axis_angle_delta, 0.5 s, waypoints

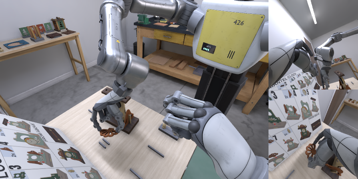R 717 -41 137, 19 36 -91, 57 -80 -19, 37, tips 13 16 127, 16 89 131, 7 48 68, -11 46 61. L 639 135 314, 3 -91 -42, -22 40 -89, 19, tips 16 -26 122, 17 -75 124, 7 -47 80, -11 -44 71. Base. Camera 817 249 539, -47 -63 -61, -79 62 -2

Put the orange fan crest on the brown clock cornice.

right position: -3.4 8.1 9.2; rotation: 0.30 -0.93 0.19 14.6; gripper: 2.2; thumb: 0.0 1.2 -0.2; index: 0.1 -1.3 -0.2; middle: 0.0 0.0 0.0; ring: 0.0 0.0 0.0
left position: 1.9 -0.5 -2.0; rotation: -0.15 -0.75 -0.65 22.4; gripper: 1.9; thumb: 0.0 0.0 0.0; index: 0.0 0.0 0.0; middle: 0.0 0.0 0.0; ring: 0.0 0.0 -0.1
base: 0.0 0.0 0.0
